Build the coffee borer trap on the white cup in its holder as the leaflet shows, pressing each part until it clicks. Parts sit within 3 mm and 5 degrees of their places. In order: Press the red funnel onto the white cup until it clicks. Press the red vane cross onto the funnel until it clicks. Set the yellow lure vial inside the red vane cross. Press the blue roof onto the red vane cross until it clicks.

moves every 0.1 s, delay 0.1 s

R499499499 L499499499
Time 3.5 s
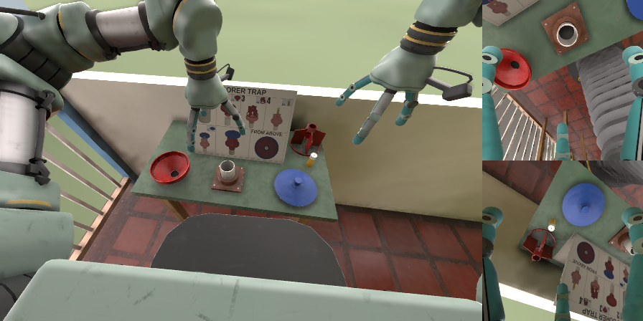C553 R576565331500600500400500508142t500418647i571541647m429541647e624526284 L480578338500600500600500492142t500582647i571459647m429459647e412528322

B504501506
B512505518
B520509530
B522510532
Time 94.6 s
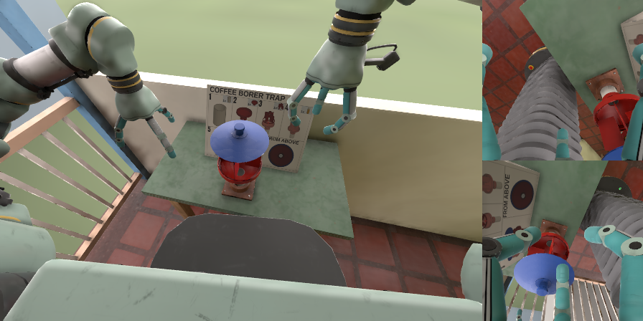C553 R541560325501600500458500409059t500463646i533519646m468519646e604515299 L439586336499600495525505597142t500590642i578455642m422455642e381545304

hold
hold
hold
hold
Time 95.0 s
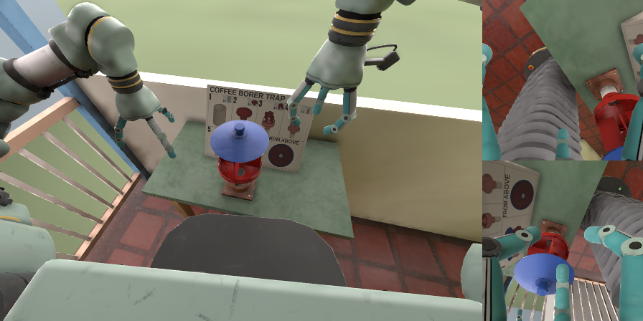C553 R541560325501600500458500409059t500463646i533519646m468519646e604515299 L439586336499600495525505597142t500590642i578455642m422455642e381545304

done
